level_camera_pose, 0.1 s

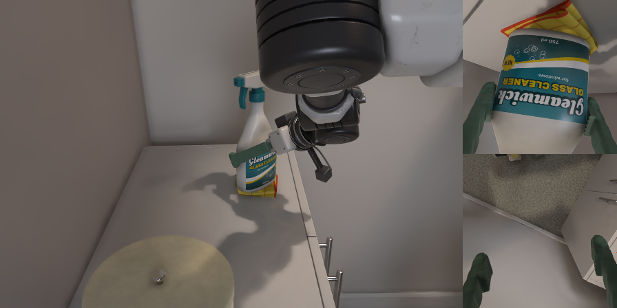R 461 126 789, 0 100 0, -82 0 -57, 124. L 43 410 783, -51 57 64, -78 0 -62, 105. Camera 1298, -1 47 88, 100 3 0
R615532447500600500418500443124 L511603446449557564422500438105

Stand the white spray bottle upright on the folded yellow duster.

L511603446449557564422500438124
